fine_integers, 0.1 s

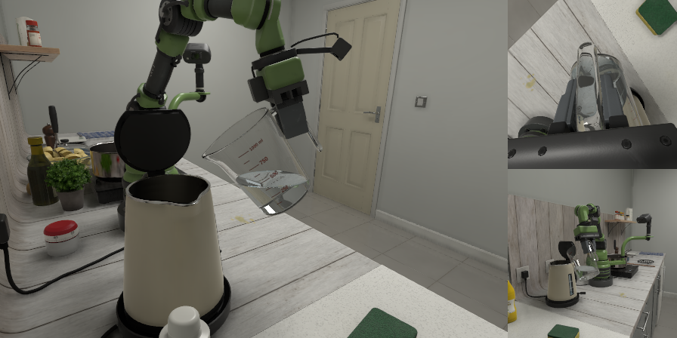R 360 -182 292, 31 11 -95, 32 -95 -1, 22. Camera 379 -675 359, -16 95 -28, 99 17 2
35993,-18211,29203,-30031,-4861,-4989,2193

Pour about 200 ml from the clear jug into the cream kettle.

35517,-23015,32059,-29896,-3781,-6515,1589
